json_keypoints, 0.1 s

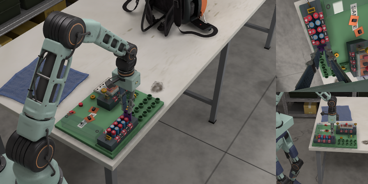R 473 197 986, 1 0 -100, -39 92 0, 18. Base. Camera -101 -791 2066, 40 64 -66, 84 -54 0
{"arm": {"points": [472.0, 197.0, 1105.7, 480.1, 179.7, 985.7, 465.3, 214.6, 985.7]}, "base": [0.0, 0.0, 0.000]}

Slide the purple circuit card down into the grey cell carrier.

{"arm": {"points": [471.8, 196.0, 1083.7, 479.0, 178.0, 963.7, 464.2, 213.0, 963.6]}, "base": [-0.2, -0.1, 0.000]}
